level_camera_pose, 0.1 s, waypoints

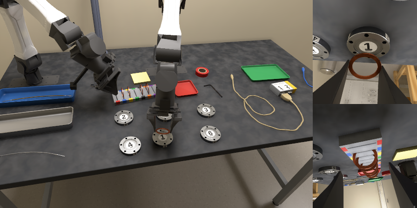R -150 505 647, 66 72 22, -32 0 95, 72. L 40 521 453, -2 86 -51, 100 -1 -5, 47. Camera 1393, 2 67 74, 100 -4 0
R463626412566572522468500595072 L510630363498586449600499495047

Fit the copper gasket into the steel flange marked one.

R463626412565572523468499595072 L510631364498586449600499495047
